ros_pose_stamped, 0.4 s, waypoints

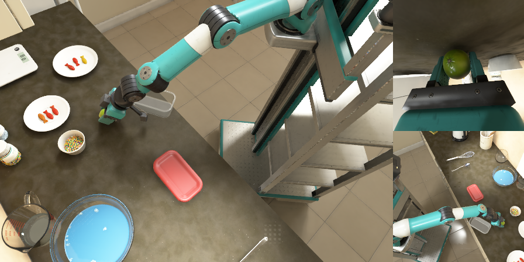R 865 257 936, 60 5 -80, -9 100 0, 41. Camera 582 713 1696, -4 -49 -87, -99 -6 8
pose: {position: {x: 0.8650, y: 0.2572, z: 0.9362}, orientation: {x: -0.043, y: 0.948, z: 0.014, w: 0.316}}
gripper: {position: 0.0415}

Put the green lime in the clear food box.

pose: {position: {x: 0.8646, y: 0.2574, z: 0.9427}, orientation: {x: -0.049, y: 0.947, z: 0.015, w: 0.316}}
gripper: {position: 0.0317}
